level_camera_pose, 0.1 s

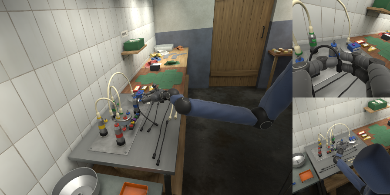R -53 515 988, -57 35 74, 76 -11 64, 5, tips 0 -19 159, 15 6 160, -15 11 161. Base. Camera 701, -5 47 88, 99 12 0
R487629497443535574576489564005t500500500i500500500m500500500 B500500500

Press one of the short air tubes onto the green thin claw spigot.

R475633489441532574577497563000t500504498i500498498m500496497
